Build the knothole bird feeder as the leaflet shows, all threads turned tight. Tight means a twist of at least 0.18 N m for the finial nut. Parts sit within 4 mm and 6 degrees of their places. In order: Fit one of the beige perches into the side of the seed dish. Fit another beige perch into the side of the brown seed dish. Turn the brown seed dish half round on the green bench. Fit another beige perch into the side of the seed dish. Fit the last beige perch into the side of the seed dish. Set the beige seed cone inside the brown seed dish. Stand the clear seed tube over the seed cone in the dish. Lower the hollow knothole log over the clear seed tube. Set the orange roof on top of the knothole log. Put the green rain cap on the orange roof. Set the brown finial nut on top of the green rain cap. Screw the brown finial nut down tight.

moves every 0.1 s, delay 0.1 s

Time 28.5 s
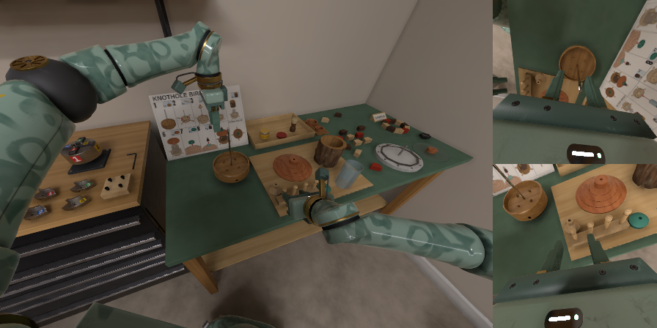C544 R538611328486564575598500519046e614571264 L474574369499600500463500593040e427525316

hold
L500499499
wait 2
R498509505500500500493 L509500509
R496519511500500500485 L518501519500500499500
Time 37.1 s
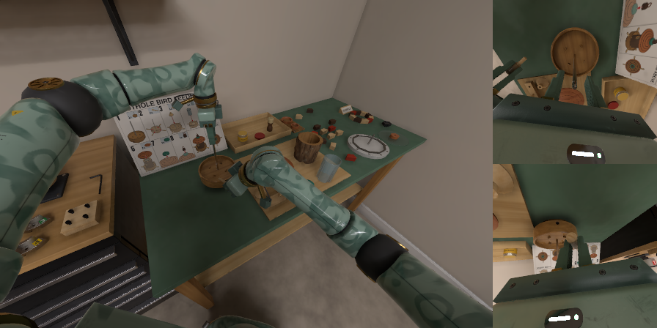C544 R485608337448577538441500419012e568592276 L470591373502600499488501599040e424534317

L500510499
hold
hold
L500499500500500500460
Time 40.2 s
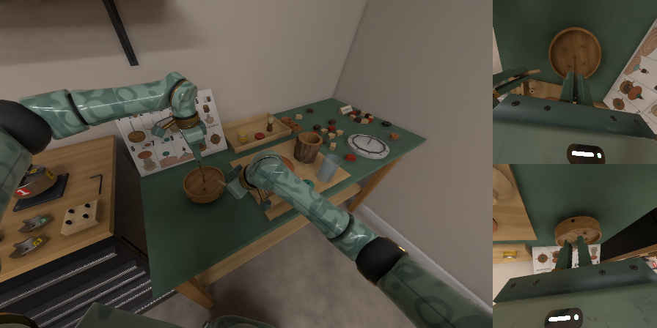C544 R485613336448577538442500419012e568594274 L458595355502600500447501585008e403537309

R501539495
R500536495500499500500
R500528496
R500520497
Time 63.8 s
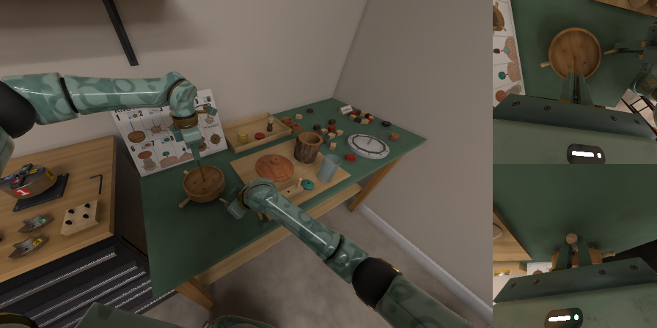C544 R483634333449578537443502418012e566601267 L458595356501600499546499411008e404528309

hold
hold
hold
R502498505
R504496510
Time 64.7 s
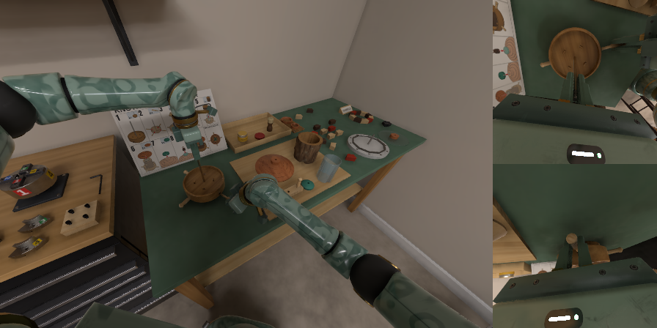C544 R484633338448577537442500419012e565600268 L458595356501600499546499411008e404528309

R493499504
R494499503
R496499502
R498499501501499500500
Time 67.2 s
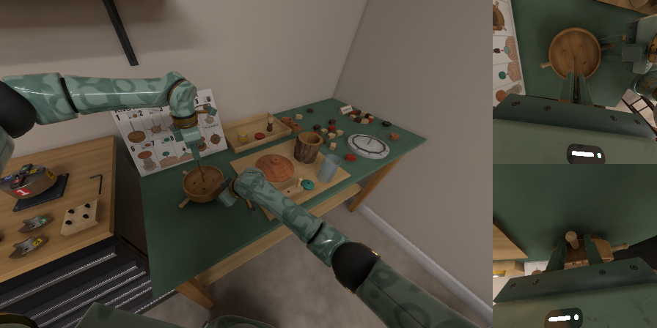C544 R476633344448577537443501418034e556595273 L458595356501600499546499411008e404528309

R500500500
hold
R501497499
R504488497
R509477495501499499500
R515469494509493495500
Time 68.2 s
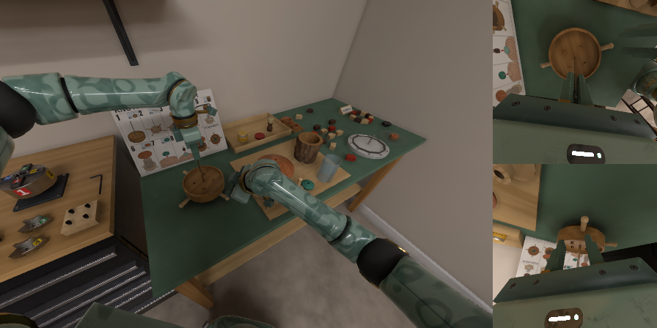C544 R488617341453575546467533412040e569593274 L458595356501600499546499411008e404528309

R554481497529471469503 L500501498
R556486498528471467500 L500497498
R557489498526472465503 L500494498
R557492498524473463500 L500493499
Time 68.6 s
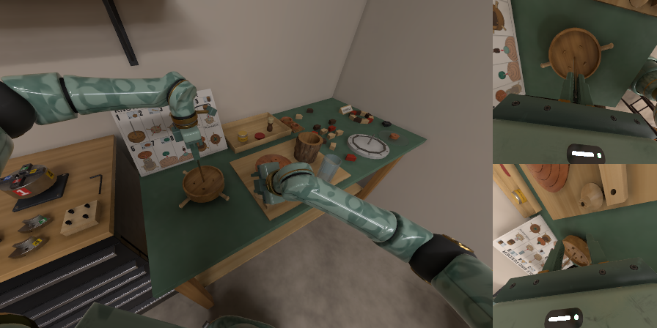C544 R511610339464572560525569432046e590586273 L458595355501600499546499411008e404528309

R558494499522474461500 L500494499501502500500
R558498500520474459500 L500496499500515500500
R557502502517475458500 L500497499500528500500
R553509504514477458500 L500497499500535500500
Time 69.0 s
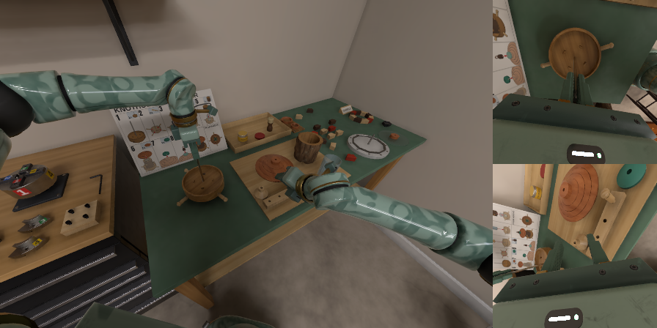C544 R534608339479568570580553473046e608575268 L457594355501600499533498406008e404527308

R546515506511480460500 L500497499501536500500
R531518506507484468500 L500497499500536500500
R517517506504489477500 L500497500500536500500
R507511504502494488500 L500497500500536500500
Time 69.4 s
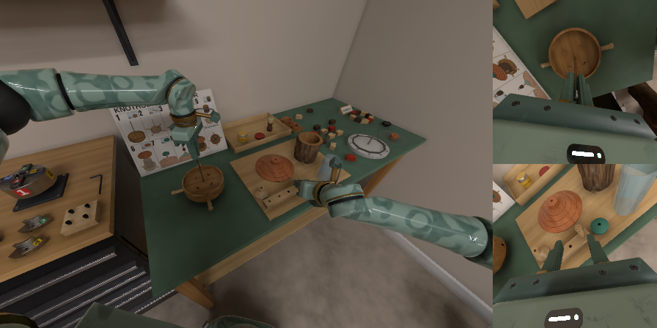C544 R551614342493565576600507503046e616569263 L457594355501600499481499402008e404526308

R502504501501498496500 L500498499501536500500
L500498499501536500500
L500497499500536500500
L500496499500537500500
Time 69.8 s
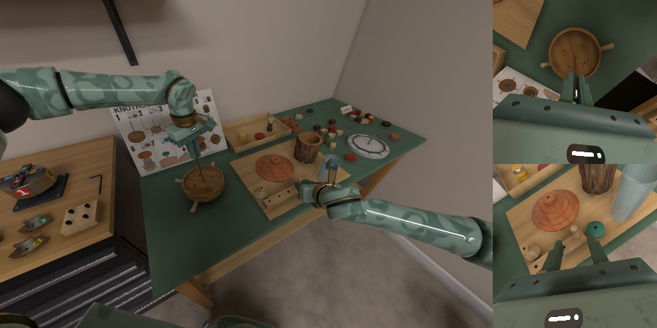C544 R552616343495564577600500506046e616569263 L457594355502600500435501424008e404525308

L500497499500534500500
L500497499500522500500
L500498499
L500502499
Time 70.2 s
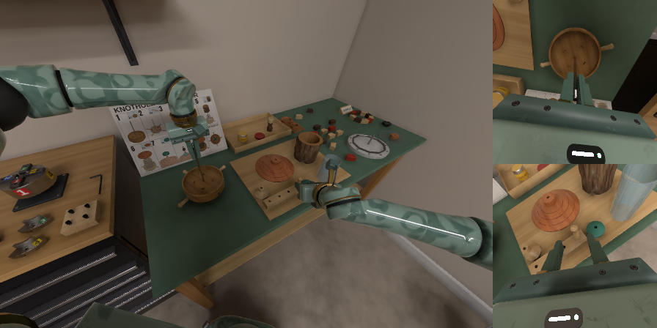C544 R552616342495564577600501506046e616569263 L458594355502600499410501456008e405524308

L500505499
L500503499
hold
hold
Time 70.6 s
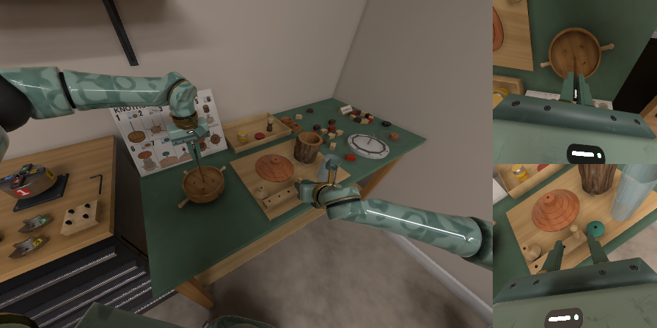C544 R552616343495564577600501506046e616569264 L458595356501600499411501455008e405525309

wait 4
R499499500
hold
hold
hold
R499508509500500500489
R498517518499500499484
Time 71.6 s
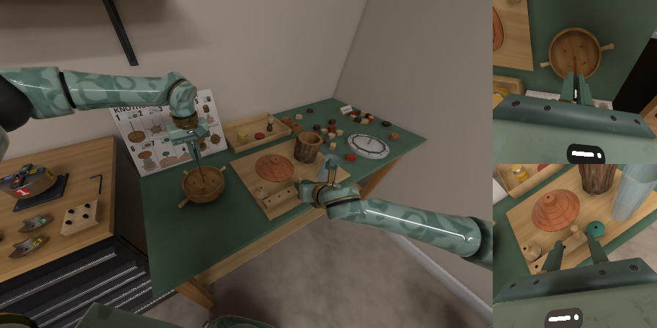C544 R552617343495564577600501506043e615569264 L458595356501600499411501455008e405525309

R498521522
R498519519
R499516515
R499512512
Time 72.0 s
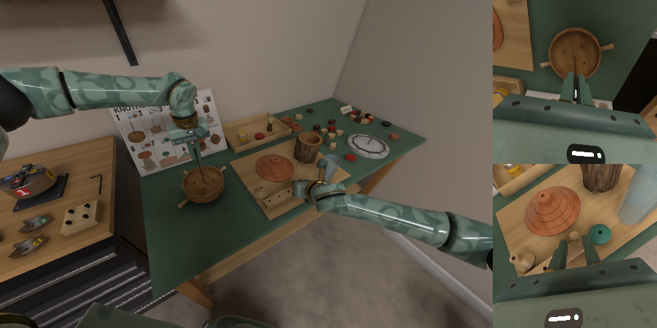C544 R551625351495565576600500506030e610572268 L458595356501600499411501455008e405525309

R499506507
hold
hold
R500499499500501500470
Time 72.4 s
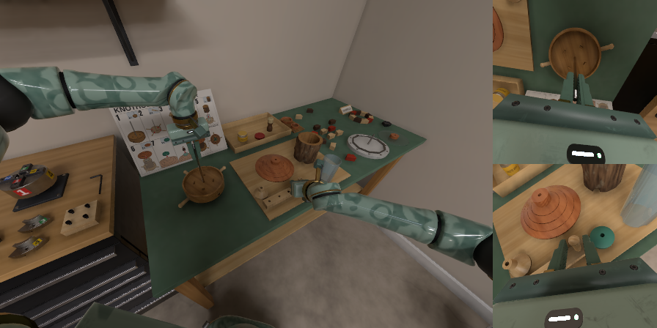C544 R551628354495565576600500506030e608573269 L458595356501600499411501455008e405525309

hold
hold
hold
hold
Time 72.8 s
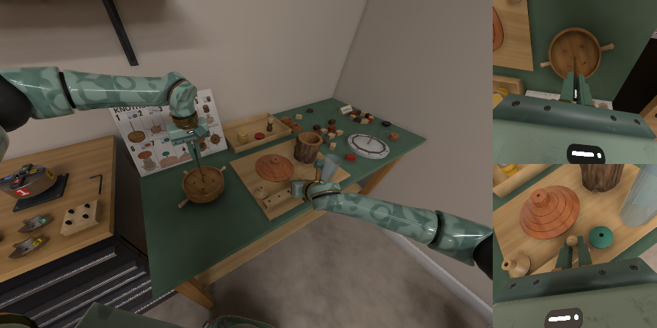C544 R551628354496565576600500505012e608573269 L458595356501600499411501455008e405525309

hold
R499488500
R498477500500500502500
R496470498499503508500
R490470496498507516500
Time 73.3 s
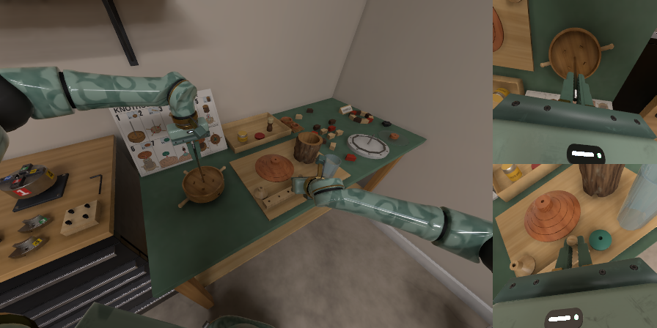C544 R550620354494565576600504504012e610570269 L458595356501600499411501455008e405525309

R476474491494514528500
R461480485491520538500
R451491481487524543500
R448500480484526543500
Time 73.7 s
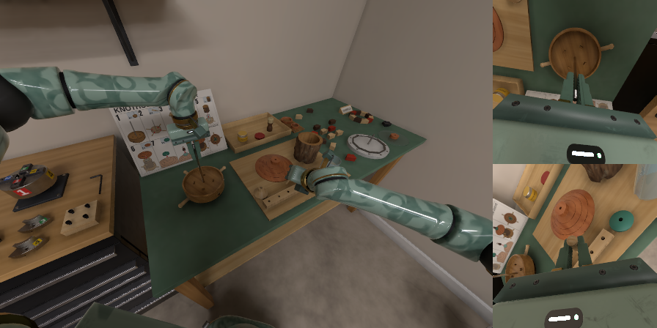C544 R536612349481568571583549475012e607574269 L458595356501600499411501455008e405525309

R446506479481527542500
R446510479479527541500
R447514481477528539500
R448517482474528537500
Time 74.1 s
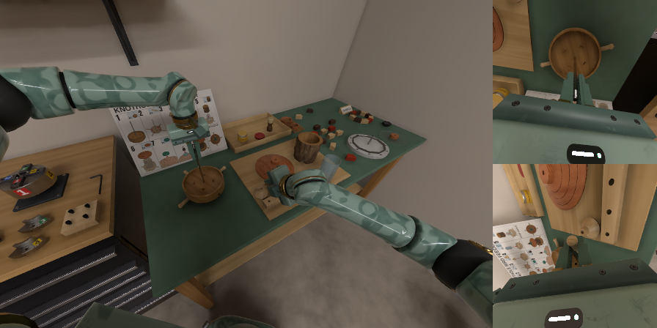C544 R517615341467571562535570438012e598584270 L458595356501600499411501455008e405525309

R449520482472529535500
R449523483470530533500
R452526487469530529500
R457528491470528525500
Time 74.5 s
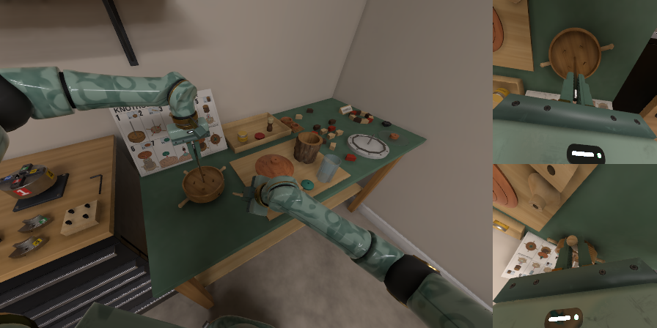C544 R493626334453575546466533412012e576599267 L458595356501600499411501455008e405525309

R469525495476522519500
R481520499483516512500
R492511501491509506500
hold
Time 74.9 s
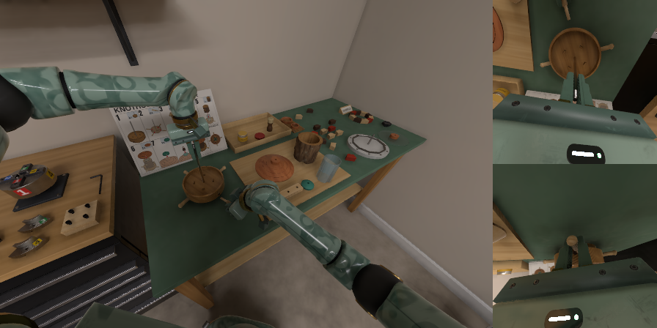C544 R484634333448577538442502418012e566603265 L458595356501600499411501455008e405525309

hold
R500499500
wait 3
R501498504500499500500
R501496508
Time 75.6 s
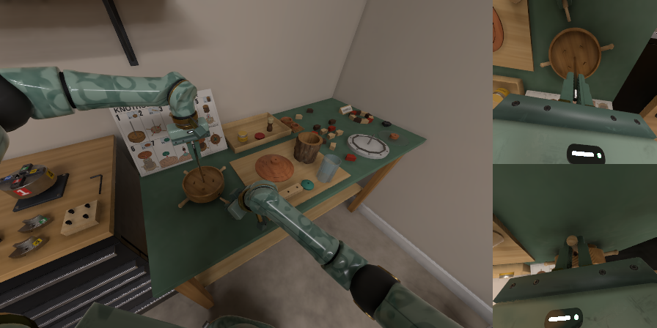C544 R484634334448576538441501419012e565603265 L458595356501600499411501455008e405525309

R499496509499499500500
R497497507
R495499505
R494500504
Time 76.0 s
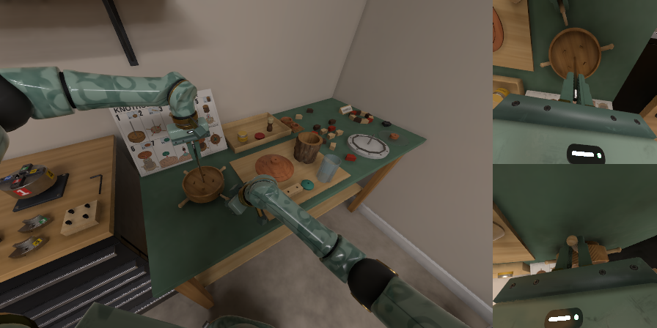C544 R483633337448577537442500418012e563601267 L458595356501600499411501455008e405525309

R494500504
R494499503
R495499502
hold
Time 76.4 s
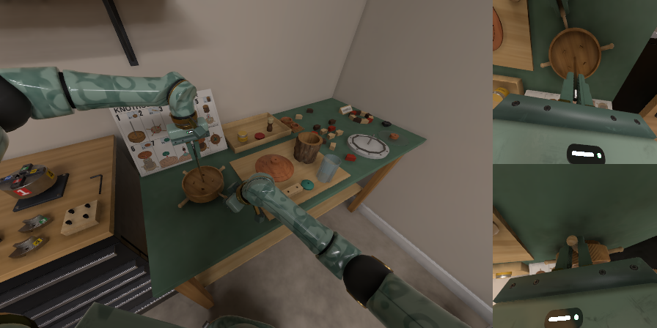C544 R482633339448577537442500418012e561600269 L457595356501600499411500455008e405525309

hold
R501499498 L500502499
R505499495 L499502500
R507500495
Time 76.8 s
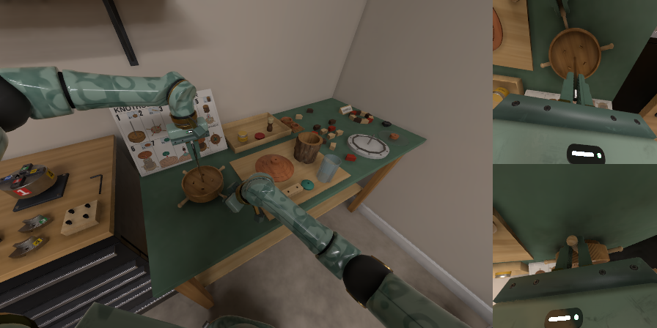C544 R482633338448577537442500418012e563600268 L457595356502600499411501455008e405525309

L499502499501500500500
hold
hold
hold
R496501502
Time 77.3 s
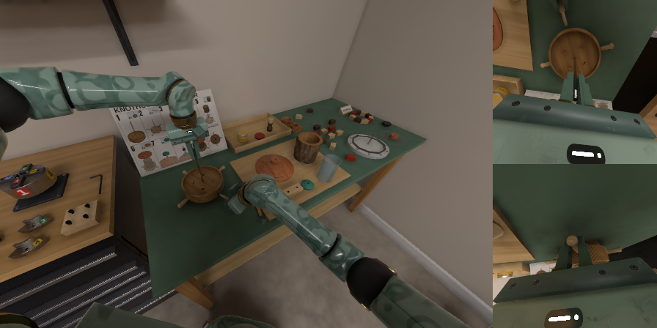C544 R483633337448577537442500418012e563601267 L457595356501600499411501455008e405525309

R492501504
R491501505
R493500504
R495500503
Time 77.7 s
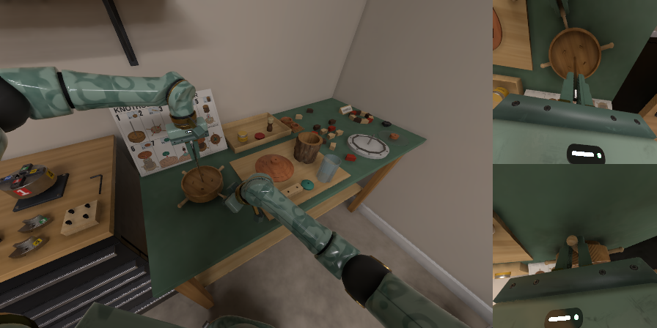C544 R481634339448577537442500418012e561600268 L456595356501600499411501455008e405525309

hold
hold
hold
R501499498 L500502500
R505499495 L499502500
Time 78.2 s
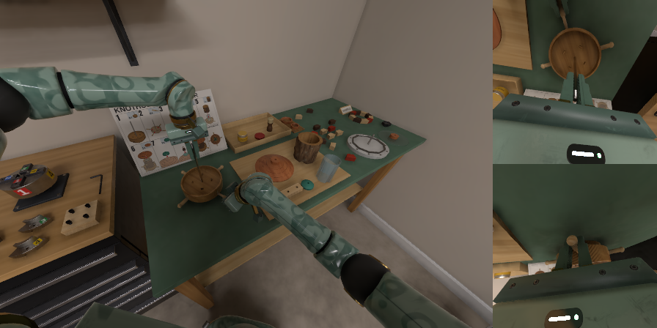C544 R481634339448577537442500418012e561600269 L456595356501600499411500455008e405525309

R506500495
L499501499
hold
hold
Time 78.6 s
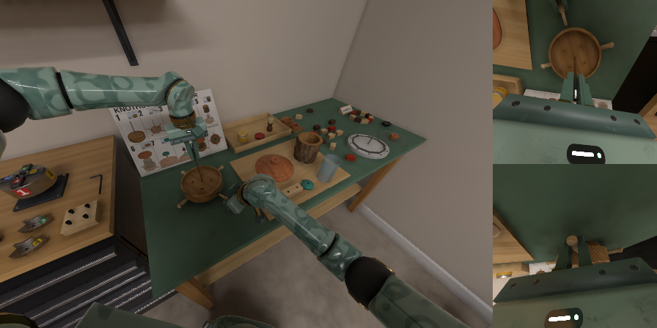C544 R482633338448577537442500418012e562601268 L456595356501600499411501455008e404525308

hold
R497498501
R494497502
R493497503
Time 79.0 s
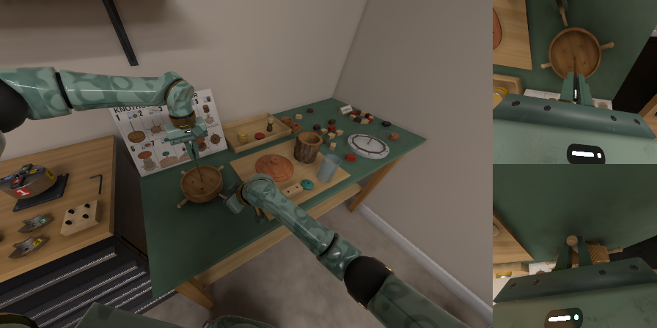C544 R481633338448577537442500418012e561600268 L456595356501600499411501455008e404525308

R495498503
R496499503
R495499502
R495499502
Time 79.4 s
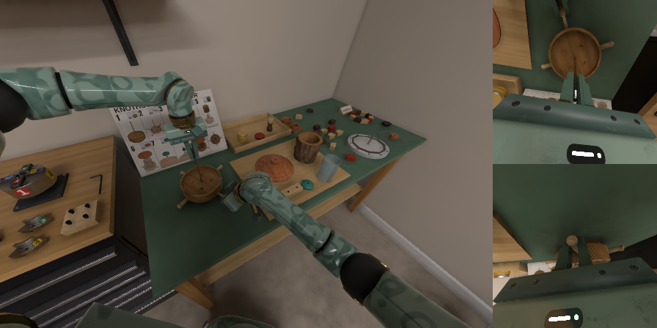C544 R480633339448577537442500418012e560599269 L455595356501600499411501455008e404525308

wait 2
L502502499
R497500500
R501500497 L500502500
R505500494 L499502500
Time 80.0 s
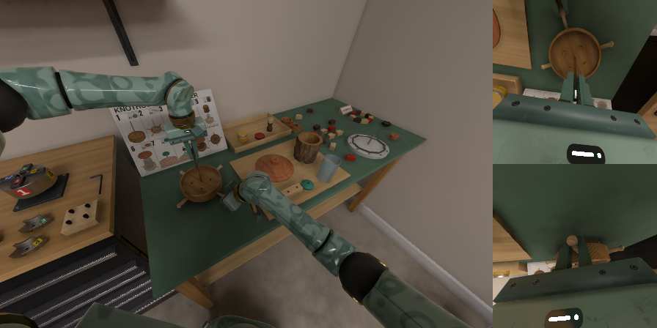C544 R480633339448577537442500418012e560599269 L455595356501600499411500455008e404525308

R506500495 L499502500
R504499498
hold
hold
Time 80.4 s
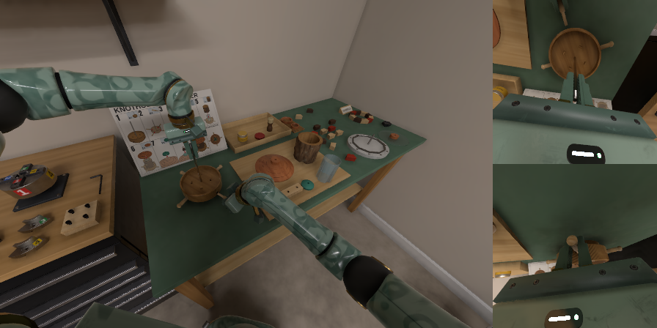C544 R481633338448577537442500418012e562600268 L455595356501600499411501455008e404525308

hold
R496501500
R493501501
R493501503
R495500503
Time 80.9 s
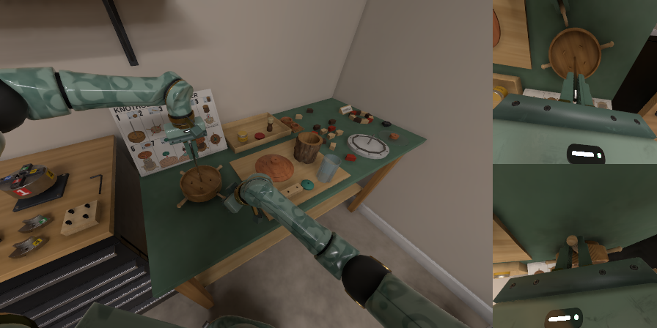C544 R480633338448577537442500418012e561600268 L455595356501600499411501455008e404525308

R495499503
R495499503
R495499502
hold
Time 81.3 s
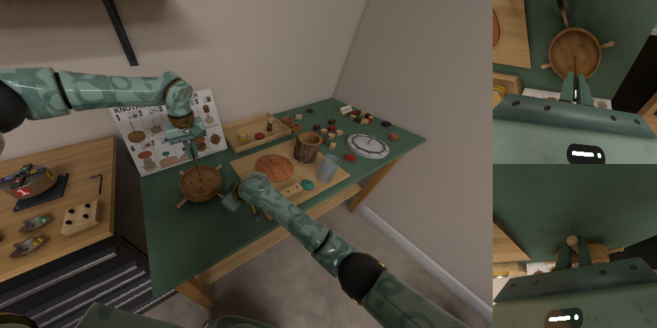C544 R479633339448577537442500418012e559599270 L455595357501600500411500455008e404525308

hold
R501500498 L500502499
R505500495 L499502500
R506500495
R503499497
